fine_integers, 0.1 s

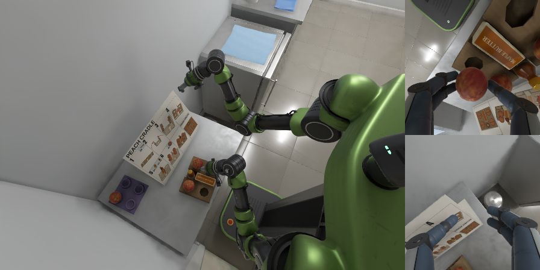R 648 -281 298, 41 -13 -90, -53 -84 -12, 51, tips 0 -35 145, 12 34 146, -12 33 146. L 388 -21 102, 18 -25 -95, 81 59 0, 49, tips 0 33 145, 12 -33 146, -12 -33 146. Base. Camera 275 226 1036, 23 -37 -90, -89 -46 -4
64802,-28074,29818,29253,-8938,6897,5139,0,-3490,14479,1151,3385,14643,-1152,3333,14626,38776,-2059,10158,12949,25423,-2072,4887,0,3294,14478,1151,-3312,14626,-1152,-3293,14632,0,0,0

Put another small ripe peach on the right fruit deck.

64773,-28083,29829,29252,-8937,6897,5155,0,-3515,14482,1152,3354,14644,-1152,3349,14626,38922,-1823,8906,12950,25425,-2069,3395,0,2563,14366,1152,-2658,14521,-1152,-2649,14531,3,-5,-1
